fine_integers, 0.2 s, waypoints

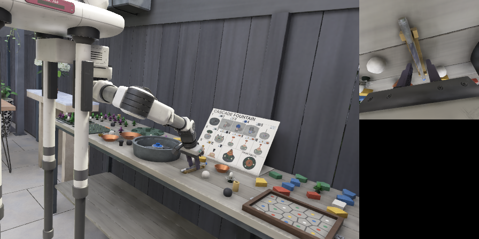R 625 -284 23, 42 1 -91, -1 100 1, 35. Base. Camera -300 -1004 446, 73 67 -17, 69 -72 11
62541,-28401,2293,-84,27026,111,3547,0,0,0

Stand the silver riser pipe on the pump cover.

62481,-28463,2286,-80,27029,105,47,-9,0,0
